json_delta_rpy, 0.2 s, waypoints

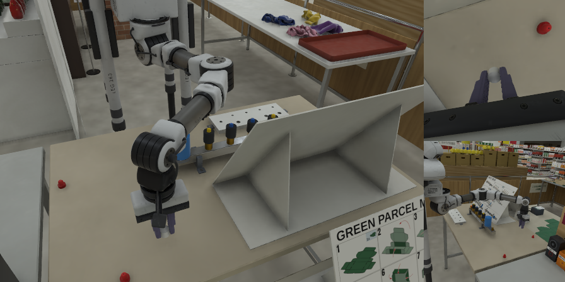R 860 -138 909, 1 1 -100, 0 -100 -1, 21. Base. Camera 1294 -210 1482, -74 31 -60, 38 93 2

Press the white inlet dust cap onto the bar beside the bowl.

{"arm": {"position": {"x": -97.2, "y": 12.7, "z": 24.7}, "rotation": {"roll": 0.0, "pitch": 0.4, "yaw": 0.0}, "grip": 0.09}, "base": {"forward": -0.6, "left": 0.2, "turn_left": 0.0}}
